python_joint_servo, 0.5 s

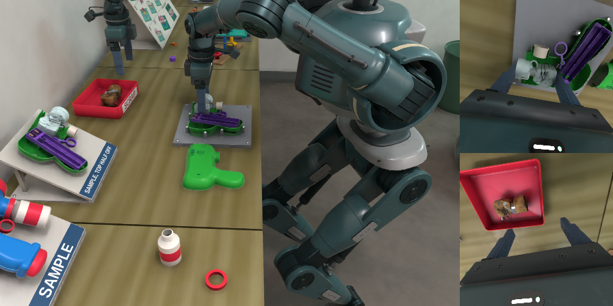R joints 114 41 -117 65 -69 88 -143, 566 -331 106, 0 0 -100, -29 -96 0, 93. L joints 122 -14 -116 82 -50 66 61, 370 -136 58, 1 0 -100, 31 95 0, 77. Torso joints 249. Base. Camera 538 789 579, -20 -77 -60, -97 25 0
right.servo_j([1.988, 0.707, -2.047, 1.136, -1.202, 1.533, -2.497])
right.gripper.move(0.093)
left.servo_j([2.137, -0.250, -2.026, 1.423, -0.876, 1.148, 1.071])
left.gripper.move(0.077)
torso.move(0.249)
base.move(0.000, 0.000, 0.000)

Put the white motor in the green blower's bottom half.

right.servo_j([1.991, 0.706, -2.046, 1.136, -1.201, 1.537, -2.497])
left.servo_j([2.128, -0.231, -2.000, 1.434, -0.899, 1.167, 1.082])
left.gripper.move(0.067)
torso.move(0.248)
